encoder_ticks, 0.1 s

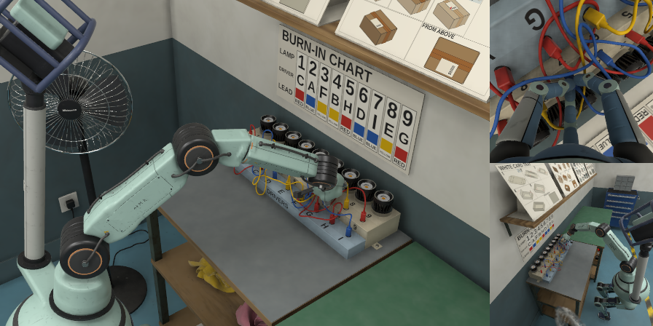R joints 24 34 70 51 51 -88, 676 -145 94, 54 36 -76, 60 47 65, 3, tips 0 -2 143, 11 6 146, -13 4 146. Torso joints 119. Base. Camera -354 -1086 1161, 49 65 -57, 80 -60 0
2318,2440,2843,2629,2633,1045,3,0,-2,143,11,6,146,-13,4,146,119,0,0,2048

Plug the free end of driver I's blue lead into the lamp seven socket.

2305,2428,2881,2639,2572,1069,8,0,9,136,-11,-7,131,11,-6,130,119,0,0,2048
